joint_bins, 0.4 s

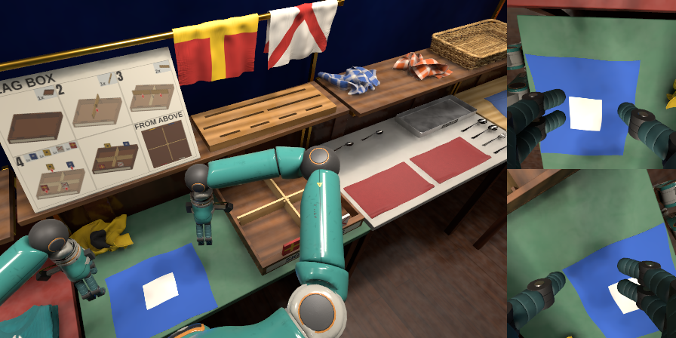R joints 115 65 -94 108 105 -76 -90, 460 -161 962, 0 1 -100, -90 43 1, 49, tips 0 -34 145, 12 33 146, -12 33 147. L joints 82 60 -48 111 90 -100 -114, 451 162 968, 2 -8 -100, 100 -3 2, 50, tips 0 34 146, 12 -33 146, -12 -33 146. Torso joints 451. Base. Camera -85 -11 1795, 61 -35 -71, -48 -88 2

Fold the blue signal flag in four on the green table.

123 115 134 120 125 126 84 100 128 128 128 128 128 128 128 128 128 130 125 121 119 121 125 124 101 128 128 128 128 128 128 128 128 128 128 128 128 128
